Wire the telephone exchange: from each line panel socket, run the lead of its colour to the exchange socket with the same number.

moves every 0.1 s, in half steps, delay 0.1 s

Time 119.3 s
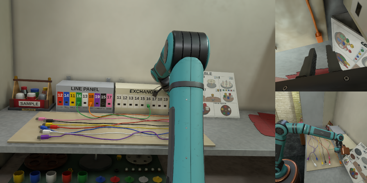C511 R566578559556582510488496599022

hold
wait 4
R496496497
R496496495
hold
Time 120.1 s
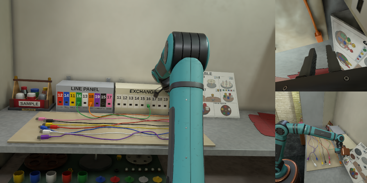C511 R567579560557582508491496600022

hold
hold
R504510500498500501500
R510524502497500499500
R512538501496500500500
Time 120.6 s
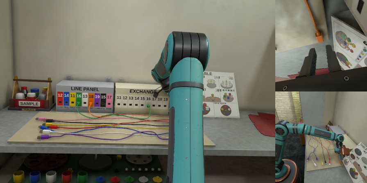C511 R567579559557582508491497600022

R507540501
R504536498497498499500
R499530498497498499500
hold
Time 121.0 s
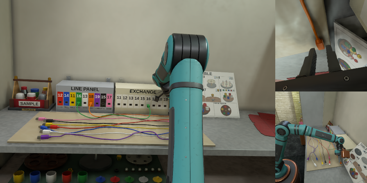C511 R569586560557582506491499600022

R499506498
hold
hold
hold
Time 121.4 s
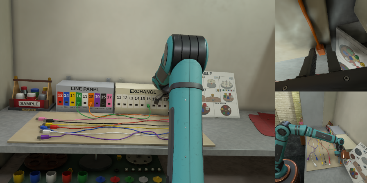C511 R569588560557582506490500599022

R499496498500500500478
hold
hold
hold
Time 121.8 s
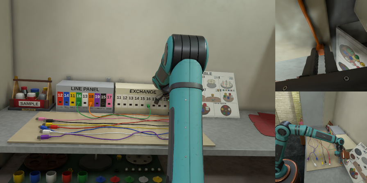C511 R569588560557582506490500600014

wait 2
R496496497
R496484497500494500500
R494470496500486500500
R488458494500472500500
R484454494500462500500
R477456493502454499500
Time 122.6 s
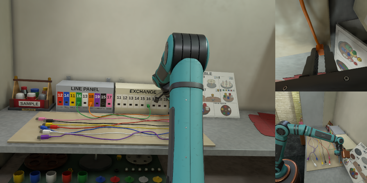C511 R568586560556582508485500599014

R474458492502452499500
R468462493502452499500
R465464492500452500500
R463468491501450502500
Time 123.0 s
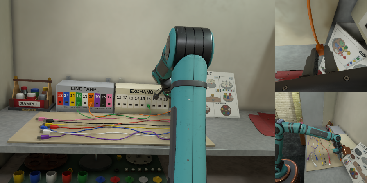C511 R564578559552582524457500590014

R461472492501450502500
R458474491501450502500
R457478494501452502500
R455480495500452500500
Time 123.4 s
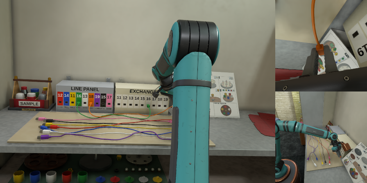C511 R558574558544582537435500576014

R455484495502452499500
R454488496503450501500
R452492497501450502500
R453498500501450502500
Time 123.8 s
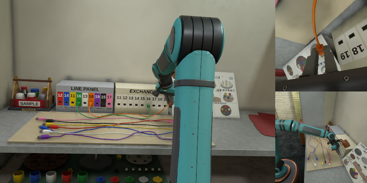C511 R550571558530582549414501552014

R455500504500450500500
R458508509501452502500
R461516512501452502500
R470526517501452502500
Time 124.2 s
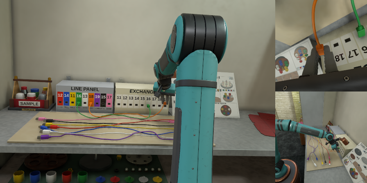C511 R543571558516582555404501528014

R478530519500452500500
R487528519500460500500
R494524516500470500500
R498514510
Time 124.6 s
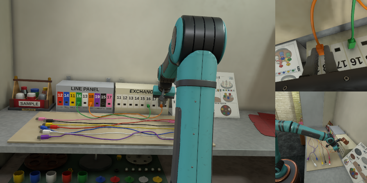C511 R538576561500582557400500500014

hold
hold
hold
hold
R498496501
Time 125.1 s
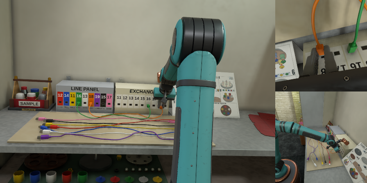C511 R538579563495582557400500491014

R495496504503500501500
R495496509
R496498511
R497498512
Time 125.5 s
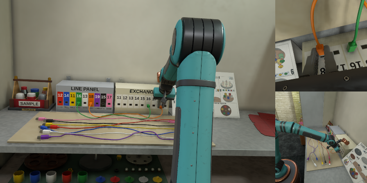C511 R538579565494582558400500491014

R497498512
R497496512
R497496512
R498496514
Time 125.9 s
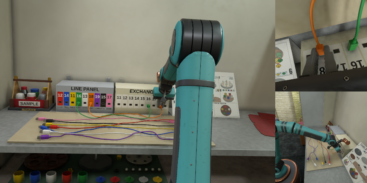C511 R537579567494582557400500491014

R496496515
R497496517
R496498520
hold
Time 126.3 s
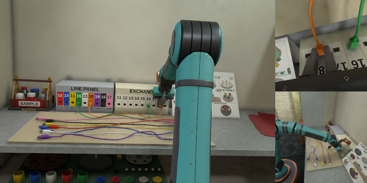C511 R537579568494582556400500491014

hold
hold
R497498504504500500500
R500498496
R499498494
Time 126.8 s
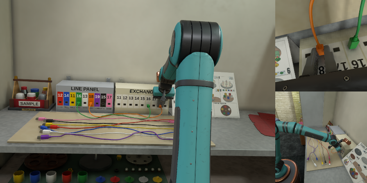C511 R537579568494582556400500490014

hold
hold
R497496495500500500510
R497496495500500500508
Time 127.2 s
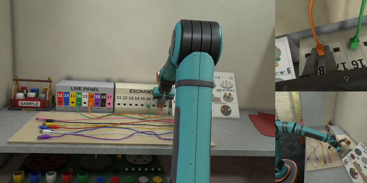C511 R537579568494581558400500490014

hold
hold
hold
R498490492500494500500
R497482484500486500500
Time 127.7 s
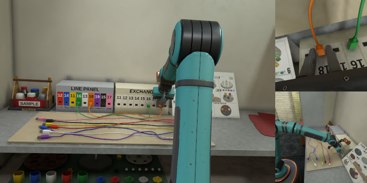C511 R537579568494581558400500490022

R486470467500474500500
R470464452500466500500
R446462437500460500500
R424462430500460500500
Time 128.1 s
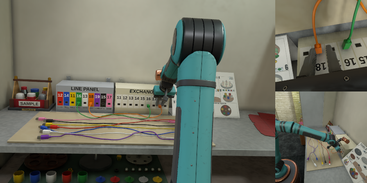C511 R535575564487582556402500478022

R404468424500458500500
R391474421498458501500
R383478423498458501500
R380484425498460501500
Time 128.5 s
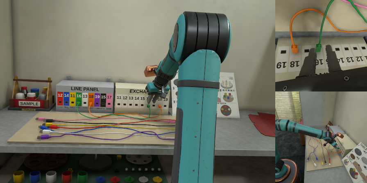C511 R521570552475582552410501455022

R379488427501460502500
R377490428501458502500
R375494429499458503500
R375496429498458501500
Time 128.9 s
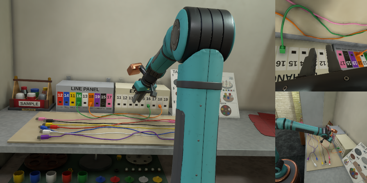C511 R500568540463582545423501436022

R374498432498458501500
R374498432500458500500
R372502433500458500500
R372504433498460501500
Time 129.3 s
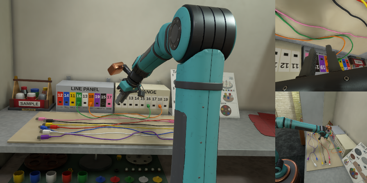C511 R479568529454582534441501419022

R373506434498460501500
R374508436498458501500
R374510436499458503500
R373510434499458503500
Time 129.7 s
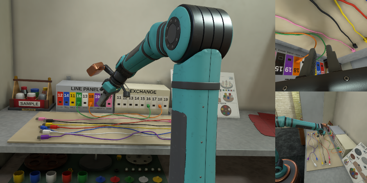C511 R460568520448582524459501409022

R373512434499458503500
R373516434498458501500
R374522436500458500500
R378524436500460500500
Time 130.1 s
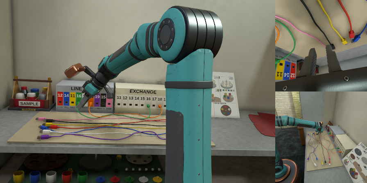C511 R438570509443582510483501401022

R391524444500460500500
R408524451498460501500
R431522462498466501500
R451518472498472501500
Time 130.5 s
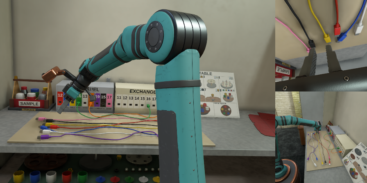C511 R417575499443582495510501400022

R474510483
hold
hold
hold
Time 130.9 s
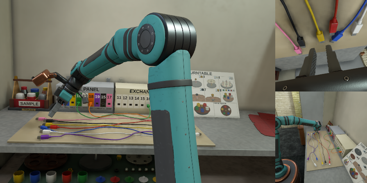C511 R410578495444582488522500402022

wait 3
R504496500
hold
hold
R504498498
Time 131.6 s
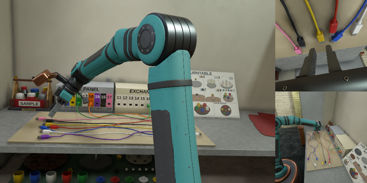C511 R410578495444582488522500402022

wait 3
R496510497
R492524497501498502500
R491538495
R494542496
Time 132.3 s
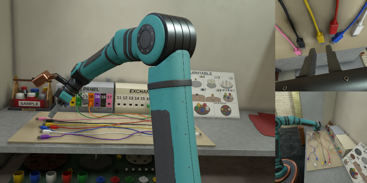C511 R410580495444582488522500402022

R496536497500498500500
R499530498
R502518499
hold
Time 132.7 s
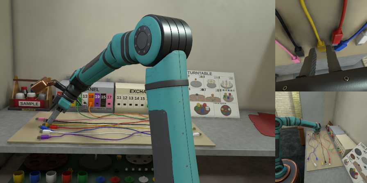C511 R409586495444582487523500403022

hold
hold
R502496499500500500478
hold
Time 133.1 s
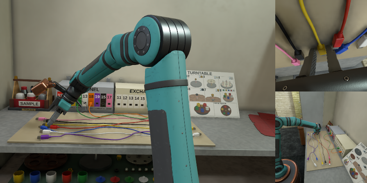C511 R409588495444582487523500403022

hold
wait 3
R502494499
R503484501500506500500
R504470505500514500500
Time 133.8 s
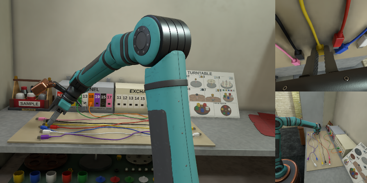C511 R409588495444582487523500403014

R507456514501526502500
R509450527501538502500
R510452540501544502500
R511456546500548500500
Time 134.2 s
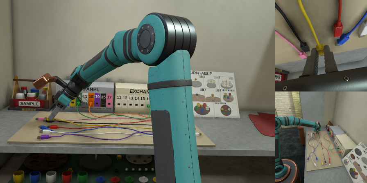C511 R409581498442582496507500400014

R513462551500550500500
R513466554500550500500
R514470557503550501500
R512474558503548501500
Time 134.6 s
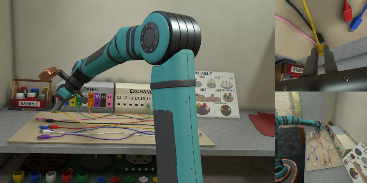C511 R411575507444582512479499402014

R515478559502548499500
R513480560502548499500
R513484560502550499500
R512484561503550501500
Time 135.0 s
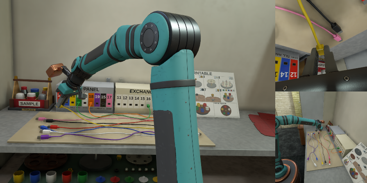C511 R413572517449582527452500412014

R512488561501550502500
R512492563500550500500
R512494563500550500500
R512496563502548499500
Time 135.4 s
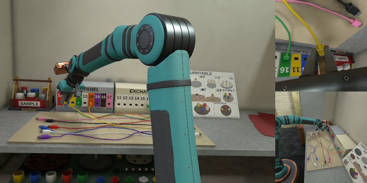C511 R415571528459582541428499430014

R512500561502548499500
R512502561502548499500
R510508562502550499500
R509514560500550500500
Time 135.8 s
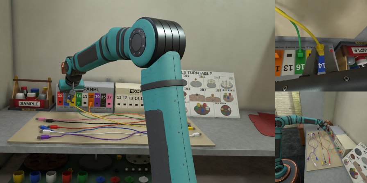C511 R417571539473582551412500453014

R507522556500550500500
R505528551503548501500
R501528539502540499500
R500526527502528499500
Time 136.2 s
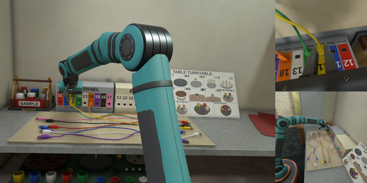C511 R418576548488582556402499480014

R502514513500516500500
hold
hold
hold
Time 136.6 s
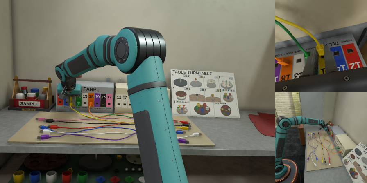C511 R418579551494582557401500490014

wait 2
R502498504
R500496509
R500498513
R500496513
R500498513
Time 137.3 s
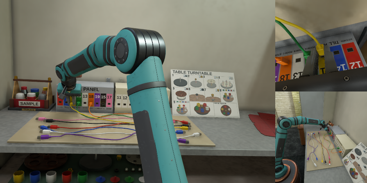C511 R418578552494582557401500490014

R500496513
R500498513
R499498516
R500498518503500501500
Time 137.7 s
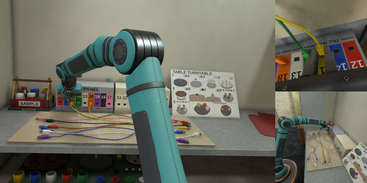C511 R418578554494582557400500490014

R500498518
R500498522
R498498523
hold
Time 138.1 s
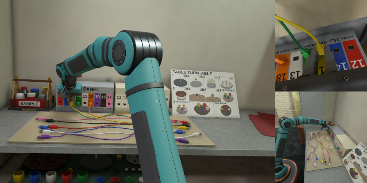C511 R417578555495583556400500491014

hold
R500498504
R501498497
R502498495
